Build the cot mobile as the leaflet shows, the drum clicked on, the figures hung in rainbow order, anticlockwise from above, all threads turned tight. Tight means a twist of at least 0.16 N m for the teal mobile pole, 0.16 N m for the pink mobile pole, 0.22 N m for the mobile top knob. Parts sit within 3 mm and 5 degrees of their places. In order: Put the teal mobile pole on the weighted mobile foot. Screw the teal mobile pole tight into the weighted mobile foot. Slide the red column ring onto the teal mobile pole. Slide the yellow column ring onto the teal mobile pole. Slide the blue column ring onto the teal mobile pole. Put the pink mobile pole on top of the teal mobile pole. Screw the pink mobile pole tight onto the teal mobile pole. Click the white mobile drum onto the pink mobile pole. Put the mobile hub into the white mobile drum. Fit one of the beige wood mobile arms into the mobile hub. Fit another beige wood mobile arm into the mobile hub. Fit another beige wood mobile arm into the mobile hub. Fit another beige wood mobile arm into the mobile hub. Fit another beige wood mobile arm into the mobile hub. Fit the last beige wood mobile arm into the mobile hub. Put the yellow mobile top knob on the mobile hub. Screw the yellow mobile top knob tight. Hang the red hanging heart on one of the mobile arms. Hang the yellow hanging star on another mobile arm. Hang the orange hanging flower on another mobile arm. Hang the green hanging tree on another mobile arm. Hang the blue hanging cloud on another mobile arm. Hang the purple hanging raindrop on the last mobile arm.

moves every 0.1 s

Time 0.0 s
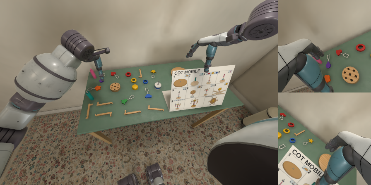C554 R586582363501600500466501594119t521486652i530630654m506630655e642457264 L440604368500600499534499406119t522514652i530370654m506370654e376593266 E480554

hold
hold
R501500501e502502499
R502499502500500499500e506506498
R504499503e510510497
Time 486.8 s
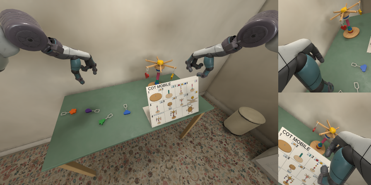C544 R579571363500600500457500590017t524532633i526584635m509554593e667529255 L435571357500600500465500406048t521489653i521396655m509445593e338535258 E498543

B513461518
B514461519
B514461519
B513462518
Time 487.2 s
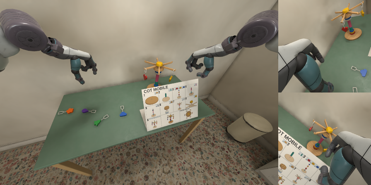C544 R579571363500600500457500590017t524532633i526584635m509554593e667529254 L435571357500600500465500406048t521489653i521395655m509445593e338535257 E498543

B512464517
B511466516
B510470515
B509473513
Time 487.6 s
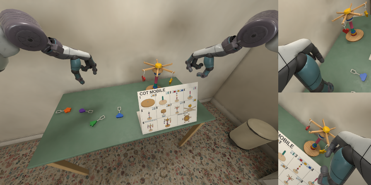C544 R579571363500600500457500590017t524532633i526584635m509554593e667529255 L434571357500600500465500406048t521489653i521396655m509445593e338535258 E498543

B507478511
B505483508
B504489505
hold
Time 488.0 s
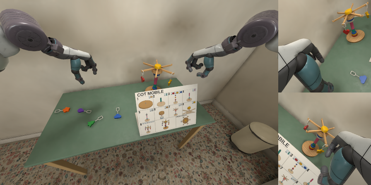C544 R579571363500600500457500590017t524532633i526584635m509554593e668529256 L435571357500600500465500406048t521489653i521396655m509445593e339535257 E498543

B501497501
B500495503
B501489505
B502483508
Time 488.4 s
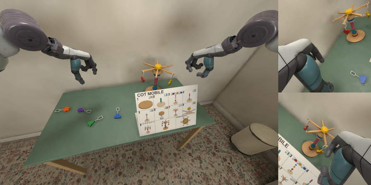C544 R579571363500600500457500590017t524532633i526584635m509554593e669529256 L435571357500600500465500406048t521489653i521396655m509445593e340535258 E498543

B503477510
B504473512
B505470513
B505467515
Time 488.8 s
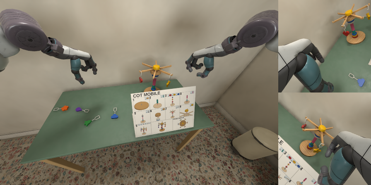C544 R579571363500600500457500590017t524532633i526584635m509554593e667529255 L435571357500600500465500406048t521489653i521395655m509445593e338535258 E498543

B505464516
B506462517
B506460518
B506460518
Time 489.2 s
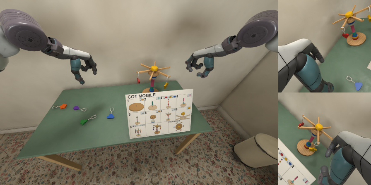C544 R579571363500600500457500590017t524532633i526584635m509554593e667529255 L435571357500600500465500406048t521489653i521396655m509445593e338535258 E498543

B506461518
B506462517
B505464516
B505467515
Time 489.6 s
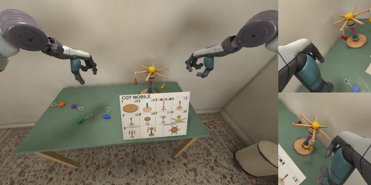C544 R579571363500600500457500590017t524532633i526584635m509554593e667529255 L435571357500600500465500406048t521489653i521396655m509445593e338535258 E498543

B504471513
B504474512
B503478509
B502483507
